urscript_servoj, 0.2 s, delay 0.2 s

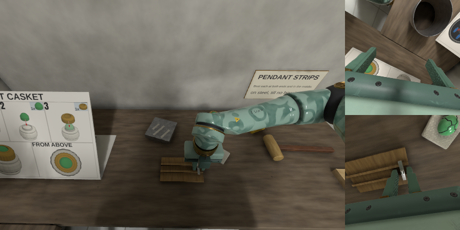R joints 87 46 -103 124 -138 92 71, 376 -173 32, 1 0 -100, -28 -96 0, 20. L joints 21 115 -16 137 129 -82 65, 314 381 203, 1 0 -100, -5 100 0, 110. Torso joints 294. Base. Head -15 45. Camera 162 -21 532, 68 -18 -71, -26 -97 0
servoj([1.5098, 0.8001, -1.7999, 2.1712, -2.4090, 1.6030, 1.2396]) # right
rq_move(210) # right
servoj([0.3585, 2.0145, -0.2760, 2.3898, 2.2456, -1.4376, 1.1301]) # left
rq_move(0) # left
set_torso([0.294])
set_base([0.000, 0.000, 0.0000])
set_head([-0.2629, 0.7862])

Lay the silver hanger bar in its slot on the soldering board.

servoj([1.5092, 0.8027, -1.8005, 2.1707, -2.4090, 1.6016, 1.2375]) # right
rq_move(255) # right
set_base([0.000, 0.000, -0.0001])
set_head([-0.2808, 0.7840])
